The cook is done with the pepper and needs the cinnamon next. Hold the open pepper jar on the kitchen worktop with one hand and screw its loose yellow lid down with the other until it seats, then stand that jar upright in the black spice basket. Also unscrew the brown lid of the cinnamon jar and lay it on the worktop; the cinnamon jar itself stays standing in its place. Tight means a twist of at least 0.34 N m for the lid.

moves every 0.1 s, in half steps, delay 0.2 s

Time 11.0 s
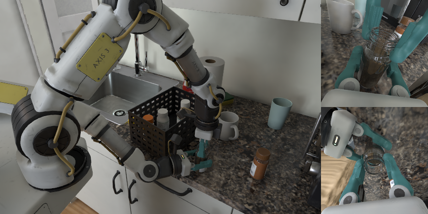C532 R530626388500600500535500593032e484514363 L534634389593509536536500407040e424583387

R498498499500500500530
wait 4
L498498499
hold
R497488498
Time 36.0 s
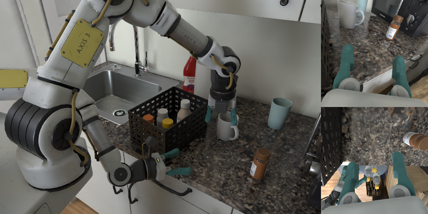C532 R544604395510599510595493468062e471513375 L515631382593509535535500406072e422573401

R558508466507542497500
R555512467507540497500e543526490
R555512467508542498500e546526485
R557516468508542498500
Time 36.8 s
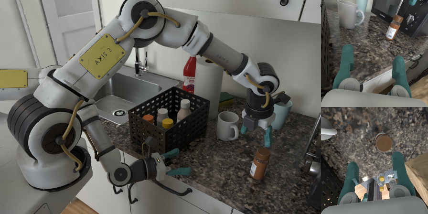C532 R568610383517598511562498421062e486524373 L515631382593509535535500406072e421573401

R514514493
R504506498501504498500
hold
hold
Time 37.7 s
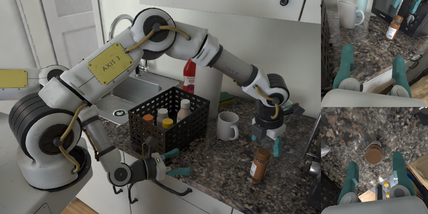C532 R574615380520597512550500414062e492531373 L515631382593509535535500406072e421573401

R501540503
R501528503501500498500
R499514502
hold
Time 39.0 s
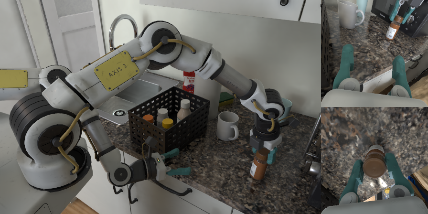C532 R575625381520597512551500414037e495537373 L515631382593509535535500406072e421573401

hold
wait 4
R487488501500498500500
R471478505
R441472509500494500500
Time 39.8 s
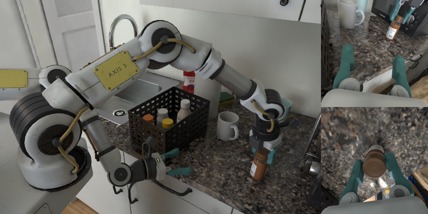C532 R575625381520597512551500414037e495536373 L515631382593509535535500406072e421573401

R411472511500490500500 L497498501
R389480516500488500500 L505500503
R379488517499486502500 L517502506
R378494518499484502500 L536506514
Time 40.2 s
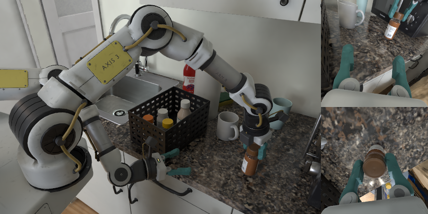C532 R565621383520597513554500416037e488527374 L515631382593509535535500406072e421573401

R381500518499482502500 L552508519500498500500
R396510516499484502500 L558508521
R417520510499486502500 L555508522
R449522505 L546506518
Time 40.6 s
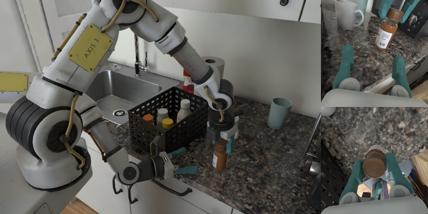C532 R541620387519597515563500422037e475514373 L522632385593509536536500407072e423576397

R476518501 L535504513500500500500
R493510500 L517500506
L506500502
L500498500
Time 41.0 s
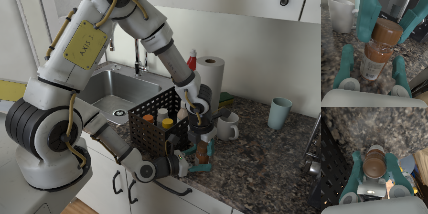C532 R530624388518597516567500426037e473512372 L532634389593509536536500407072e424583389

hold
hold
L496496499500500500460
L496496499500500500460
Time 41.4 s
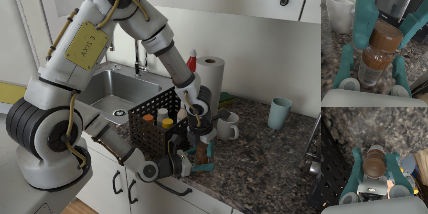C532 R530625388517597516567500426037e473512372 L534634389593509536536500407072e424584387

L497496501500500500460
L498498499500500500460
L497498498500500500460
R497496498500498500500 L496498499500498500490
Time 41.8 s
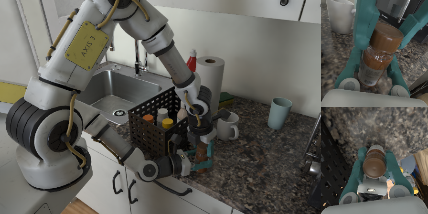C532 R530625389517597516567500426037e473513372 L534634389593509536536500407040e424583388

L496498499500498500490
L497498501501500498490
hold
hold
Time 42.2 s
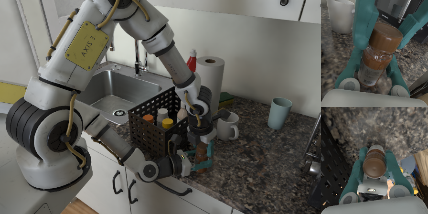C532 R530625388517597516568500427037e473512372 L534634389593509537537500407040e424583387

hold
hold
hold
R497498498500500500515
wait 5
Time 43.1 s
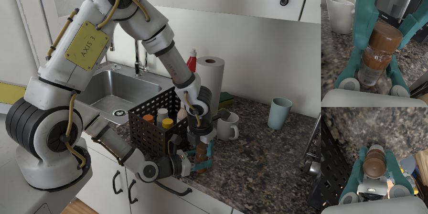C532 R530625388517597516568500426040e474512372 L534634389593508536536500407040e424584387

R498496499499500502500 L497498498500500500500
R497496498494498506500
R496496499487496513500
R495494497481494518500
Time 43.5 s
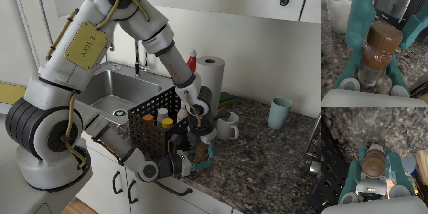C532 R530625388516597516568500426052e473513372 L534634389593509536536500407040e424584387

R495492497480494520500
R496492495482496517500
R496494495488498511500
R497496498494498506500
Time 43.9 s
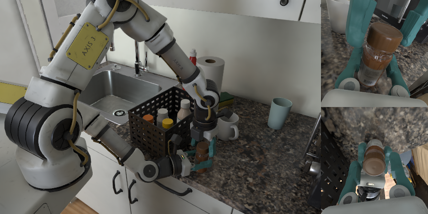C532 R530624388504600504571500429052e472516378 L534634389593509536536500407040e424584387

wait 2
R497498498500500500460
R497498498500500500460
R498498499500500500460
R498498499
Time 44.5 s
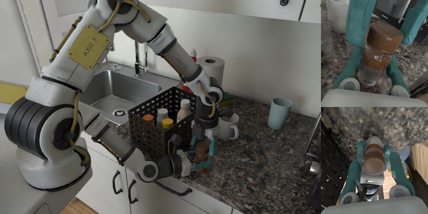C532 R530624388500600500571500430052e472518380 L534634389593509536536500407040e424584387

R498498499500500500460
hold
hold
hold
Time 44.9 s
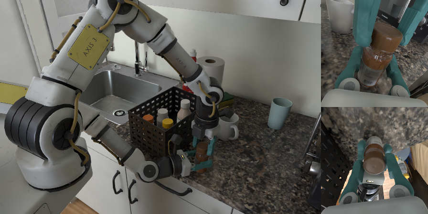C532 R530624388500600500571500430038e472518380 L534634389593509536536500407040e424584387

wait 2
R498498499500496500500
R498498499500488500500
R497496498500472500500
R497496498501454498500
R499496497500426500500
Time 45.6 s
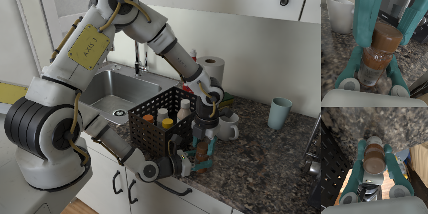C532 R530624388500600500575500434038e472518380 L534634389593509536536500407040e424584387

R499496497500402500500
R499496497500390500500
R498496499500386500500
R498496499500386500500
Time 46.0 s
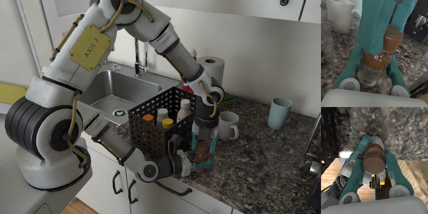C532 R530624388500600500598500482038e474517377 L534634389593509536536500407040e424584387

R498496499502384501500
R498496499502384501500
R498496499500386500500
R498496499500386500500
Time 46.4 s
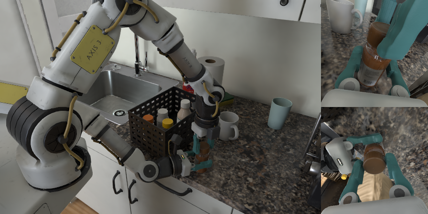C532 R530624388500600500582500557038e477515372 L534634389593509536536500407040e424584387

R498496499499386502500
R498496499499386502500
R498496499500386500500
R498496499500386500500
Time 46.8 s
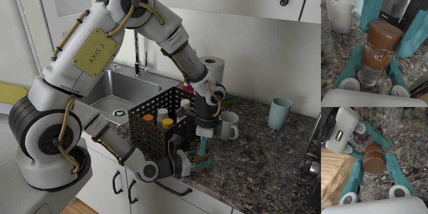C532 R530623388500600500518500598038e480514367 L534634389593509536536500407040e424584387

R498496499498386499500
R498496499498386499500
R498496499500386500500
R497496498500386500500
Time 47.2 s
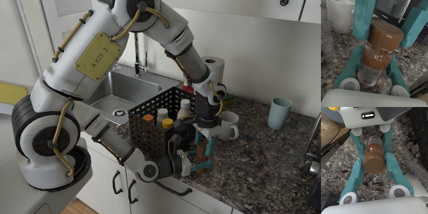C532 R530623388500600500442500582038e483513362 L534634389593509536536500407040e424584387

R497496498499386497500
R497496498499386497500
R498496499500386500500
R498494499500386500500
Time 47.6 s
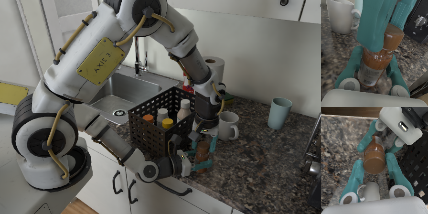C532 R530623388500600500401500517038e486513357 L534634389593508536536500407040e424584387

R498492499501384498500
R497492498501384498500
R497490498501392498500
R497490498500430500500
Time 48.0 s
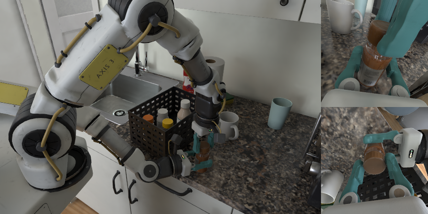C532 R530623388500600500419500442038e489514352 L534634389593508536536500407040e424584387

R496492499
R497496501500496500500
hold
hold
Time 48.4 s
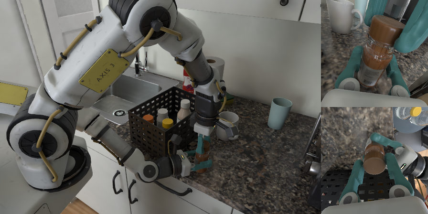C532 R530622388500600500449500414038e490514349 L534634389593508536536500407040e424584387

hold
R497482498500504500500
R497464501500508500500
R505440510500518500500
R516434523500528500500
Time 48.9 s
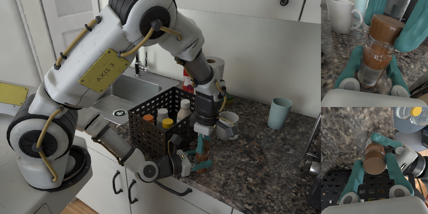C532 R530621388500600500448500415038e489514349 L534634389593508536536500407040e424584387

R531454544500536500500
R544490560500540500500
R544538560500540500500
R538572551501542498500 L497496501500500500532
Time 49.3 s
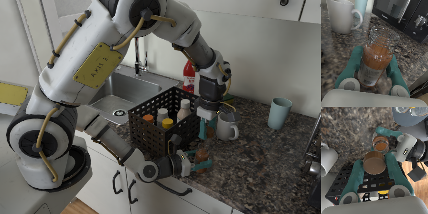C532 R533610392500600500434500425038e486511350 L533634389593508536536500407040e424584387

R525594535501542498500
R515600524501542498500
R509600515501538498500 L497496498
R507598512499534497500
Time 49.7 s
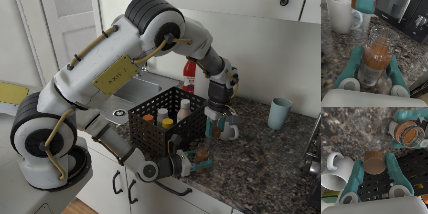C532 R541622403499600500416499446038e495524359 L534634389593509536536500407040e424583388

R503578507499524497500 L498498499
R501558503501514498500
R498532499
R497514498501502498518 L492496497
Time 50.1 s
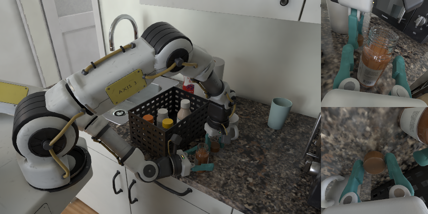C532 R543641406499600499406499467038e499537366 L534634389593509536536500407072e424583387

L483494494
L469492489
L448488481
L429486473
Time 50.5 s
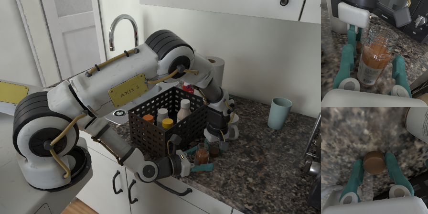C532 R543645406500600500405500470038e500540367 L533634389593509536536500407072e424583389

L426484471
L434486473
L454490482
L476494489
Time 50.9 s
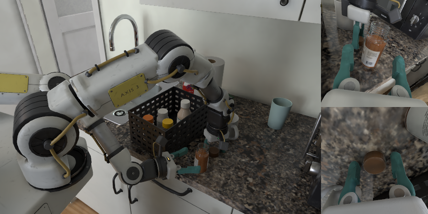C532 R543645406500600500405500469056e500540367 L521632384593509536536500407072e422576398

hold
hold
hold
R497484498500502500506
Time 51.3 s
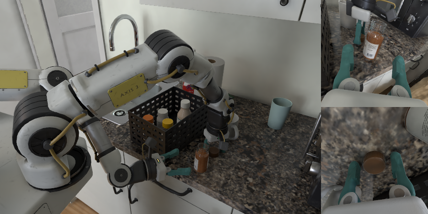C532 R543645406500600500405500469056e500540367 L515631382593509536536500407072e421574401

R497468498500504500500
R495448497501514498500
R493436496502526497500
R493432493502536497500
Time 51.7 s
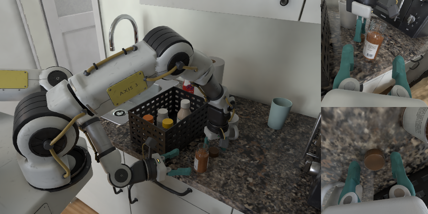C532 R543642406500600500404500471056e499538366 L515631382593509536536500407072e421574401

R490434489502540497500e479452484
R489438488504540498500
R489438488504542498500
R487440487504542498500
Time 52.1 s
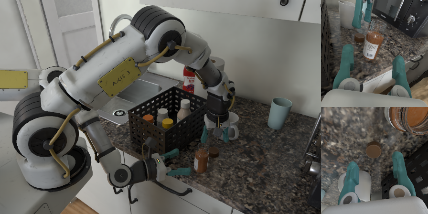C532 R542629404503600502400503496062e495528364 L515631382593509536536500407072e421574401

R485440486504542498500
R483442482504542498500
R481444478503542499500
R477452473504542501500
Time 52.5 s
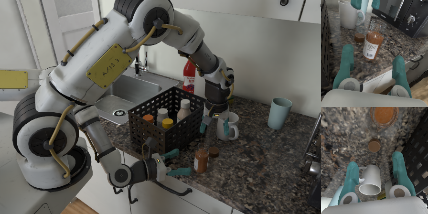C532 R540617402505600504403504524062e489518361 L515631382593509536536500407072e421574401

R471460467506542499500
R467472462506542499500
R464484460504540498500
R464496460506540499500
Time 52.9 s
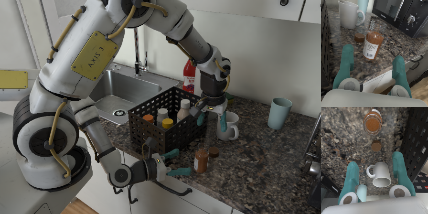C532 R536608396508600505414504552062e481510358 L515631382593509536536500407072e422574401

R466508461506542499500
R473524468504542501500
R481536478504538501500
R490542489504530501500
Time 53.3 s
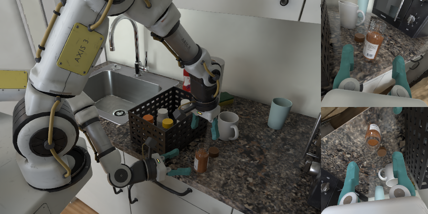C532 R529609388511599507433502574062e475504354 L515631382593509536536500407072e421574401

R498538496504522498500 L497498501
R498524499501512498500
hold
hold
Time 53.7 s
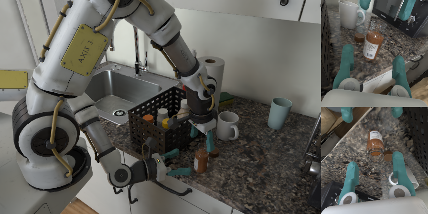C532 R528617387512599507448500586062e476506356 L515631382593509536536500407072e421574401

hold
R497508501
R499522502
R502542504
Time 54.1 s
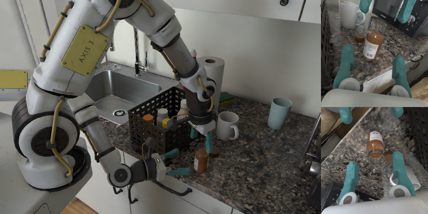C532 R528617387512599507449500586062e477507357 L515631382593509536536500407072e421574401

R504556505
R504562505
R504558505
R502542504
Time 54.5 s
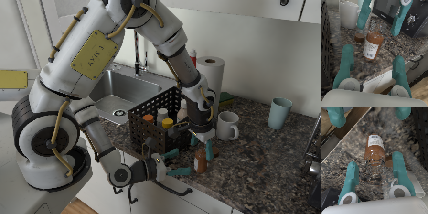C532 R529627388512599506449500586062e481511360 L515631382593509536536500407072e421574401

R502528501
R498514499
hold
hold
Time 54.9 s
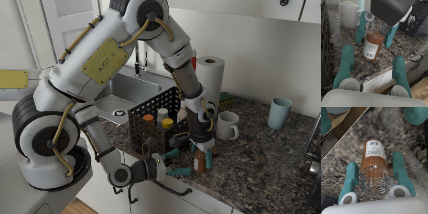C532 R530635388512599506449500586062e487517363 L515631382593509536536500407072e421574401

R498498499
R498498499500500500460
R498498499500500500460
R497498501500500500460
R497498501500500500460
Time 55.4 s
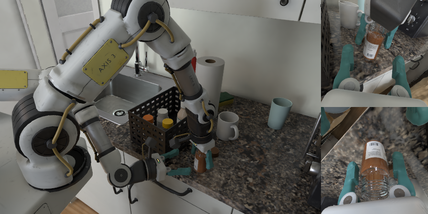C532 R530636388512599507449500586061e487518364 L515631382593509536536500407072e421574401

R496498499500500500460
R497498498
hold
hold
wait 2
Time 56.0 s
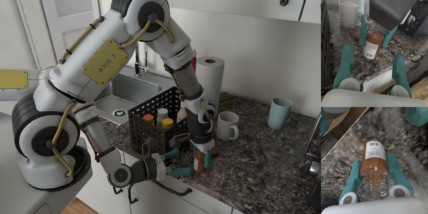C532 R530636388512599507449500586041e487518364 L515631382593509536536500407072e421574401

R508488498500502500500
R523478494500504500500
R554474490501510498500
R582474484501514498500
R604482480500516500500
R614488479500516500500
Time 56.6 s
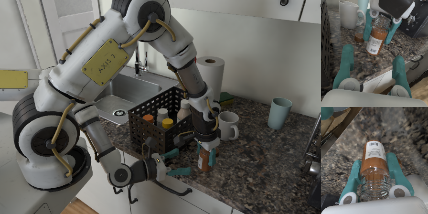C532 R535633388512599506452500587041e488518362 L515631382593509536536500407072e421574401

R616494480501516498500
R613498481501516498500
R596508481501512498500
R576518485501508498500
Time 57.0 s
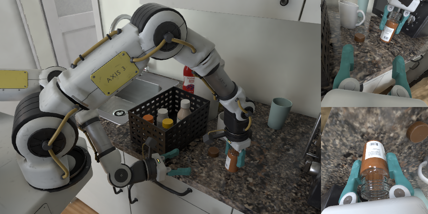C532 R557631384512599505462500592041e496527360 L515631382593509536536500407072e421574401

R546520492
R519518496499502497500
R503510499499502497500
R496502499501502498521
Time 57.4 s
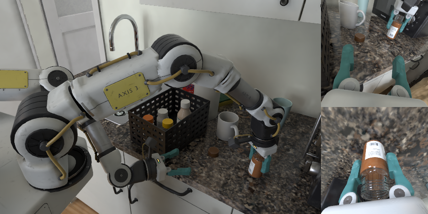C532 R574634381512599505467500595041e504540359 L515631382593509536536500407072e421574401

R496498499
hold
hold
hold
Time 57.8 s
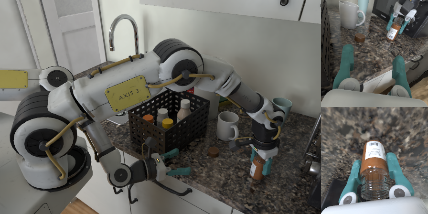C532 R574636381513599505469500595041e504541359 L515631382593509536536500407072e421574401

hold
R496494499
R496484499
R494468498
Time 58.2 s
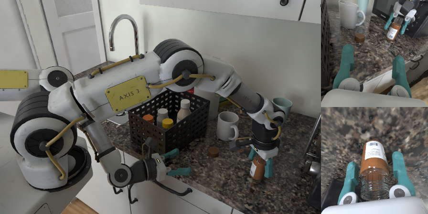C532 R574636381513599505469500595062e504541359 L515631382593509536536500407072e421574401

R489442495
R486420496
R484404495
R484404495
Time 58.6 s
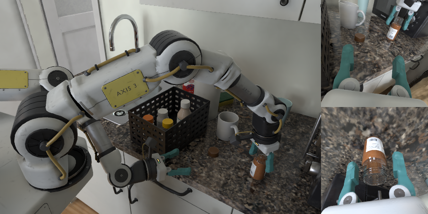C532 R573628381513599505469500595062e503537358 L515631382593509536536500407072e421574401

R486418496
R489438495
R494466498
R497486498
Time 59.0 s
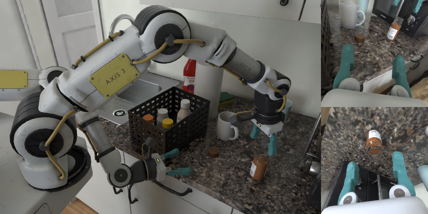C532 R571611380513599505468500595062e497525357 L515631382593509536536500407072e421574401

hold
hold
hold
hold
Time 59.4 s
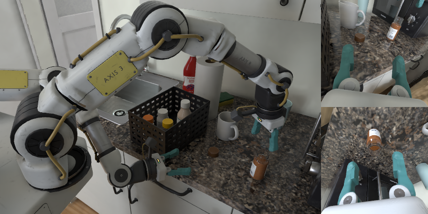C532 R571609380513599505469500595062e496523356 L515631382593509536536500407072e421574401

hold
hold
hold
hold
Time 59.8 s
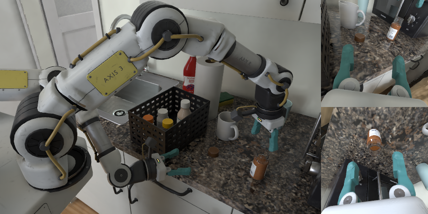C532 R571609380513599505469500595062e496523356 L515631382593509536536500407072e421574401

hold
hold
hold
hold
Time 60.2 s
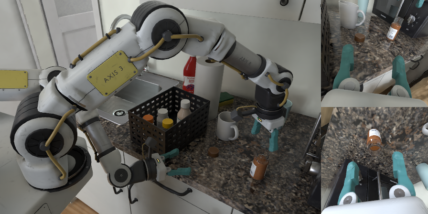C532 R571609380513599505469500595062e496523356 L515631382593509536536500407072e421574401

done
